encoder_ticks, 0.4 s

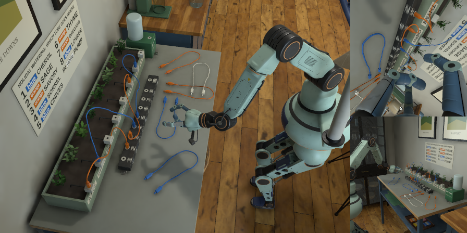R joints -38 37 106 -112 52 146, 582 258 978, 88 -20 -44, 43 -9 90, 61, tips 0 26 109, 39 22 147, -39 22 147. Torso joints 275. Base. Camera 413 1120 2072, 11 -63 -77, -98 -18 1
1612,2473,3252,771,2641,3704,61,0,26,109,39,22,147,-39,22,147,275,0,0,2048

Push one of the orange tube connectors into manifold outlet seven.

1611,2474,3250,773,2642,3702,62,0,26,109,39,23,146,-39,22,146,275,-4,-16,2048
